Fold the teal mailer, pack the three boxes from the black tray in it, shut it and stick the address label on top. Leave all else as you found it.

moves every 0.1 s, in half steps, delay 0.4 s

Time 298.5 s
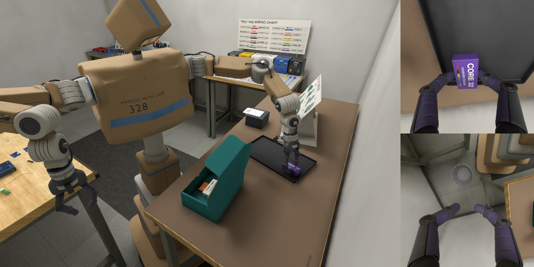C533 R403634355500600500582500557026t500478646i500521647e352548361 L598665431516597481576500565038t500526646i500472647e566569488

L395494547511492512500t500491497i500514496
L395496547511492512500t500490497i500516496
L392496550511492512500
L393494548511492512500e501492504
L390494549513492512500e500492494
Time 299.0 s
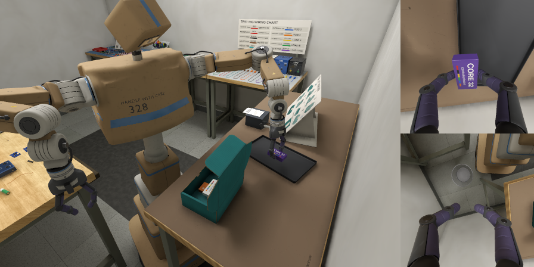C533 R402634355500600500582500557026t500478646i500521647e352548362 L580655440511599488572501569037t500526646i500472646e567562496

L393494542511492512500e497492482
L392490525510490509500
L391484499505488506500
L400476464500486500500
L415474436495486494500
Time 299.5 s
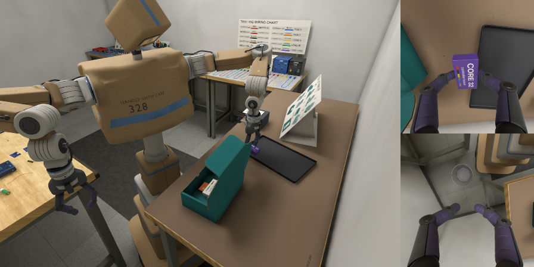C533 R402634355500600500582500557026t500478646i500521647e352548361 L550654453502600498567500574037t500525646i500472646e567560498

L426474416494488492500
L433478407492490491500t500493498i500511497e438466384
L439484407492494491500t500496499i500507499e427464393
L442490404490498491500t500495498i500508498e422476402
L443496402490500491500t500493498i500510498
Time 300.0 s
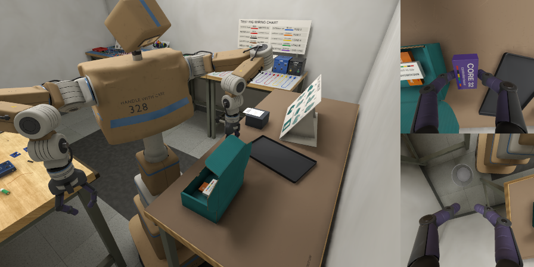C533 R402634355500600500582500557026t500478646i500521647e352548361 L529650445503600498559500581037t500525646i500472646e563557481

L447498403490500491500t500494499i500509498
L447500402492500491500t500493499i500510498
L452500412492500491500t500492498i500512497
L468498442494500494500t500491497i500513496
Lt500490497i500515496
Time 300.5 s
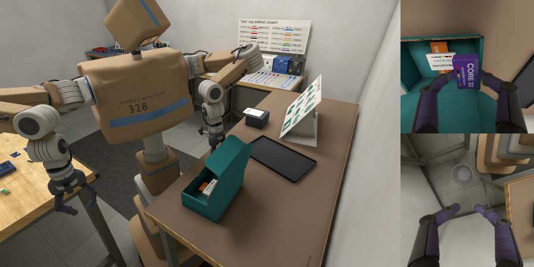C533 R402634355500600500582500557026t500478646i500521647e352547361 L514647419512599492555500583038t500526646i500472647e544551454

L502498501t500491498i500513497
Lt500495498i500509498
L501504503t500496499i500507499
L504534499499500497500
L507566498497498495500t500495499e485546483
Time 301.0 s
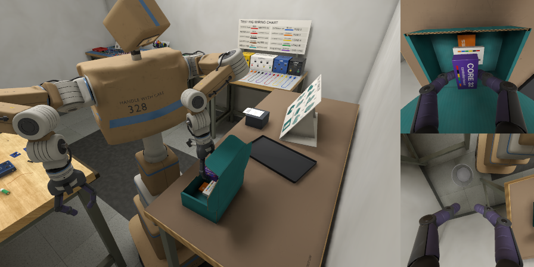C533 R402634355501600500582500557026t500478646i500521647e352547361 L505648404517598489555500583037t500525646i500472646e528553442

L509576499495498494500t500494499i500508498e488548486
L507564498t500493498i500510497
L504548501t500492498i500511497
L501530503t500491498i500513497
L501512504t500492498i500511498
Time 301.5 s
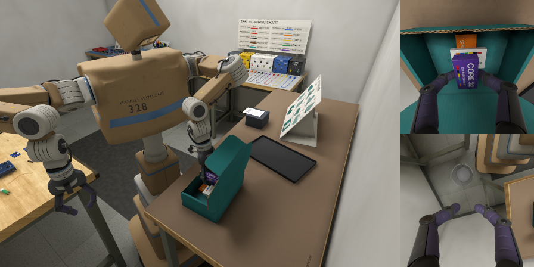C533 R402634355501600500582500557026t500478646i500521647e352547361 L506657403519597488555500584038t500526646i500472647e527558441

Lt500495499i500507499
Li500508498
Lt500494498i500510498
R501496498500498500500 Lt500495498i500508498
R503488476500482494500 Lt500498500i500503500
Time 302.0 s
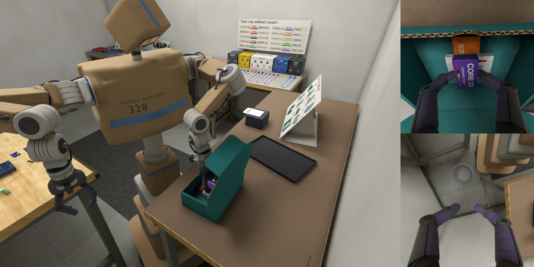C533 R402634355501600500582500557026t500478646i500521647e352548361 L507666402520597487554500584037t500526646i500472647e526566439

R507480452500466487500 L499492504t500501500i500499500
R507476437499456483500 L494454506502500501500t500503500i500497500
R508474433499454483500 L491412514503500503500t500505500i500495500
R508474435499454483500 L494398540503500505500t500511500i500490500
R510474436499454483500 L501412570t500509500i500494500e531420535
R510474436498456485500 L512440600501500503500t500505500e535426542
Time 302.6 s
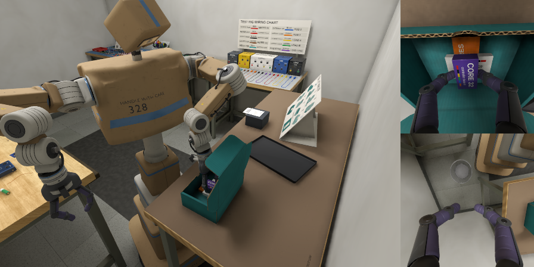C533 R403632348506600501572495569026t500478646i500521647e350548362 L507665403520597487555500584040t500527646i500471647e526566439

R508474435498456485500 L525462621504502501500e547448550
R508478435499454483500 L548474622505508504500e570470570
R508476433499454483500 L571474613508514507500e591478598
R510476434499454483500 L594476595512522510500
R509476438498456485500 L610476585513528511500
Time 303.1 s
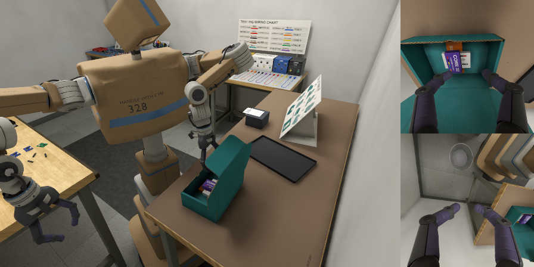C533 R405626330520598507538485591026t500478646i500521647e351548362 L507645418517598487555501584058t500538646i500463647e533548446

R508482463497474491500 L613476573513530511500
R502488486495490494500 L614474572513530511500
L612474571512530510500e531514634
L604476569512528510500
L570484545508518507500
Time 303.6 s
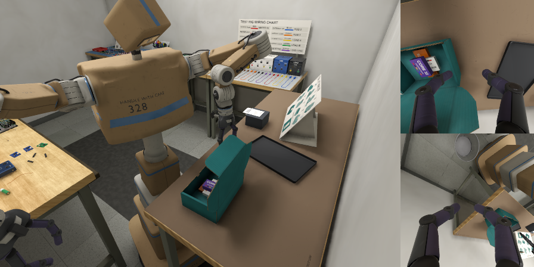C533 R408621314528594518498482598026t500478646i500521647e371546357 L529639442509599492569500573058t500538646i500463647e556544475

hold
hold
L498496499
hold
hold
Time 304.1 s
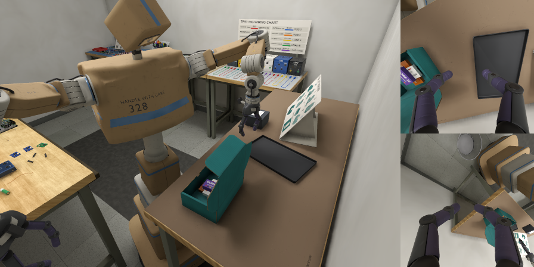C533 R408620313530594517496483598026t500478646i500521647e374546357 L552634457499600499582502557058t500538646i500463647e564548506

L501498503
R500498506
L501498503
R498496506
hold
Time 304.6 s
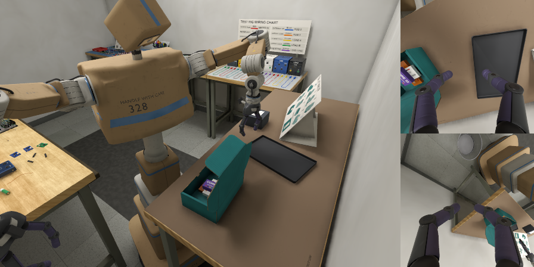C533 R408620313530594517496483598026t500478646i500521647e373546357 L552634457500600500582500557058t500538646i500463647e564547506

hold
R499498504 B499501504
B495504514
B490508530
B485511545
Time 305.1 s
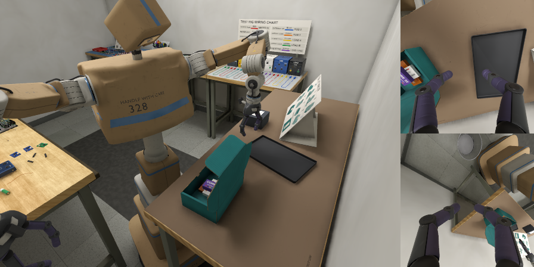C533 R408620313530594517496483598026t500478646i500521647e373546357 L553634457500600500582500557058t500538646i500463647e564547506

B481514558
B478517567
B476519574
B475518574
B476517571
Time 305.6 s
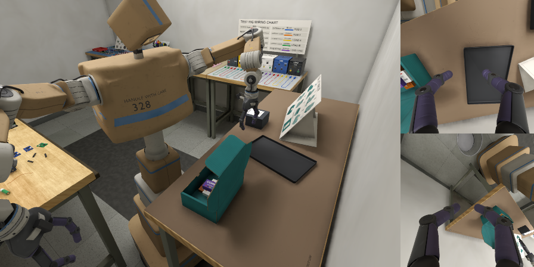C533 R423620317528594520486483598026t500478646i500521647e382545357 L554634474500600500577500564058t500538646i500463647e561548521

B478517566
R496498501500500500500 B482514555
R498500499 B486511543
B492506526
hold
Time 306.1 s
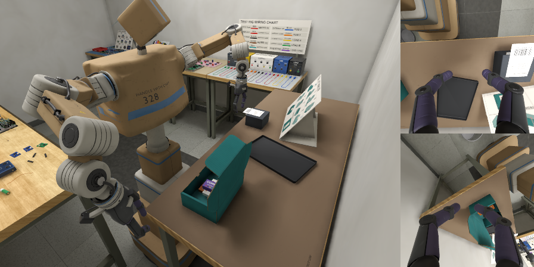C533 R462620335522594526462483591026t500478646i500521647e411546363 L548634519500600499558501582058t500538646i500463647e544548566

hold
hold
hold
hold
hold
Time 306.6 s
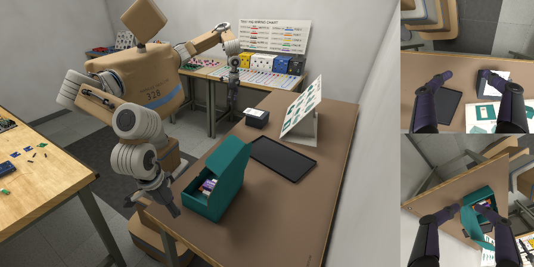C533 R477620345519594529453483586026t500478646i500521647e427546369 L543634538500600499549501587058t500538646i500463647e531547587

hold
hold
R525500512495482490500 L500488452494520500500t500492500i500509500
R553500525490466480500 L505480403487538500500t500488500i500512500
R568502532488456473500e513514500 L508476375484548499500t500488500i500512500
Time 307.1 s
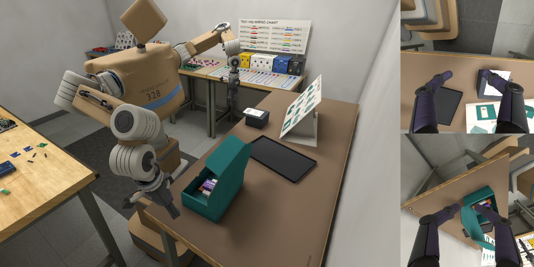C533 R476620345519594529453483586026t500478646i500521647e426546368 L543634537500600500549500587058t500538646i500463647e531547587

R565500533488458473500e513522498 L508478377484548499500t500496499i500506499
R566500538488456471500 L506476374481550500500t500487496i500520494
R560498536489460474500 L507476378483550501500t500495499i500507498
R538496527493476483500 L507476378482550498500t500487496i500517494e506490409
R515496513496490492500 L508476377482550498500t500500501i500500501
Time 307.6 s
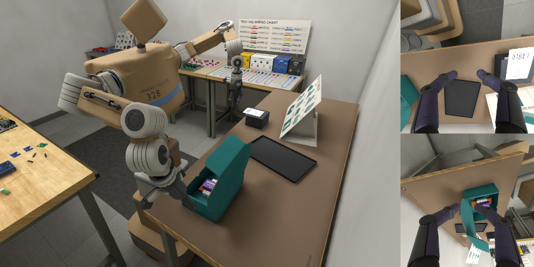C533 R487621349525593528432496573026t500478646i500521647e427546368 L544631518499600492570507571035t500526646i500474647e535545576

L508476377481548500500t500505502i500492503
L507476378481548500500t500507503
L509478379482550496500
L509480379481550494500
L505484384480552490500
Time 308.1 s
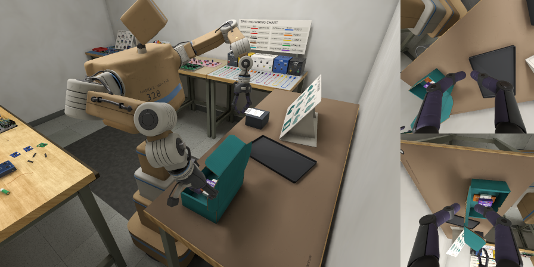C533 R498621354532591528418512556026t500478646i500521647e429549368 L546626485491598480593515533011t500516644i500488643e537542554

L501488398480550483500
L500494412479548479500
L499498418478546476500
L499498422478546476500
L499498429478542476500
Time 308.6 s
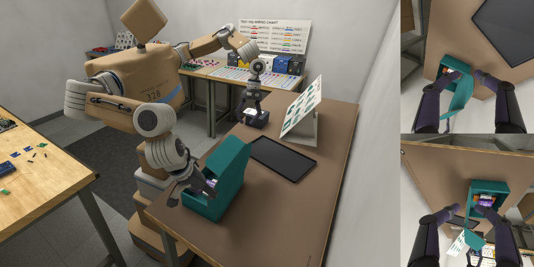C533 R498621354532591528418512556026t500478646i500521647e429549368 L548621454484594471598513487026t500521646i500479646e532543527

L499500456486526483500
L500498487494510492500
hold
hold
hold
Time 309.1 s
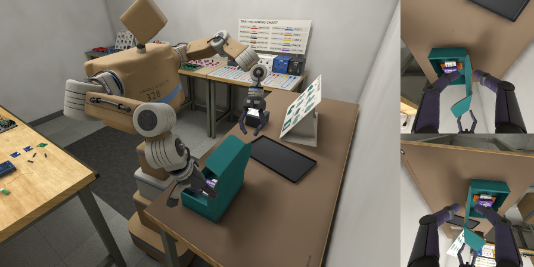C533 R498621354532591528418512556026t500478646i500521647e429549368 L547621432487591460585490449026t500521646i500479646e524548511

hold
L498500508
R499498504 L497500510
hold
R498498506
hold
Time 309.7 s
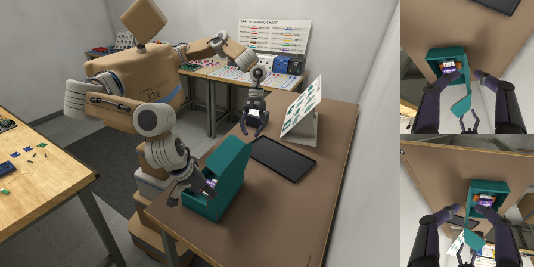C533 R498621354532591528418512556026t500478646i500521647e429549368 L548621431488591460584487447026t500521646i500479646e523549510

hold
R503512509 L495514496
R510528516 L495530490498498499500
R511536518498500499500 L492538487
R511536518499500497500 L493536487
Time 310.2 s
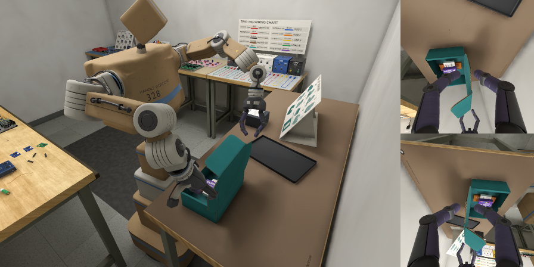C533 R498621354532591528418512556026t500478646i500521647e429549368 L548621432488591460584487447026t500521646i500479646e524548511

R509538518 L492538487
R510534516499500497500 L492534487
R507520513 L494520494498498499500
hold
hold
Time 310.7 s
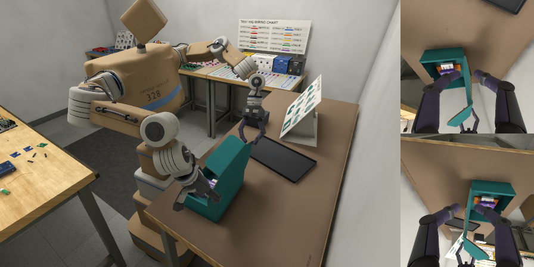C533 R501629357533590528418512556026t500478646i500521647e429553367 L547629428489591459584487448026t500521646i500479646e523554508

hold
L498498506
hold
Rt500504500i500495500 Lt500495500i500504500
hold
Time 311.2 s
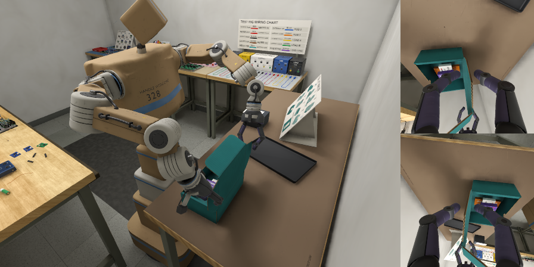C533 R502633359533590527418513556026t500478646i500521647e430556367 L546633426489590458585487449026t500521646i500479646e522558505

Rt500504500i500495500 Lt500495500i500504500
Rt500504500i500495500 Lt500495500i500504500
Rt500504500i500495500 Lt500495500i500504500
Rt500504500i500495500 Lt500495500i500504500
Rt500504500i500495500 Lt500495500i500504500
Rt500504500i500494500 Lt500495500i500504500
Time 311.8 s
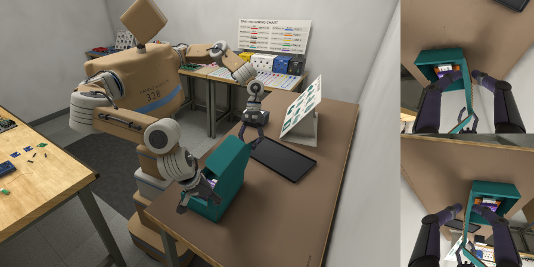C533 R502633358533590527418513556017t500483646i500516647e430556367 L546633426489590458585487449017t500516646i500483646e522558505

Rt500504501i500494500 Lt500495500i500504500
Rt500504500i500497499 Lt500501500i500504500
Rt500505500i500500499 Li500504500
Rt500506498i500490496 Lt500493497i500507497
Rt500516491i500473485 Lt500481491i500522488
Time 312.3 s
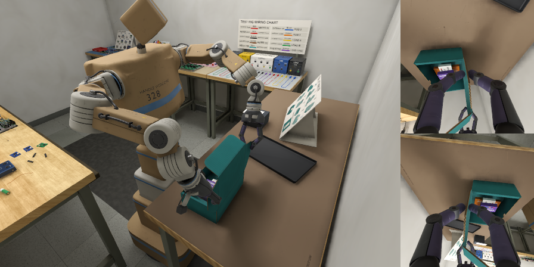C533 R502633358533590527418513556003t500489646i500509647e430556367 L546633426489590458585487449003t500508646i500489646e522558505

Rt500524484i500460472 Lt500472484i500534476
Rt500527482i500459469 Lt500471481i500538471
Lt500472482
Li500538472
hold
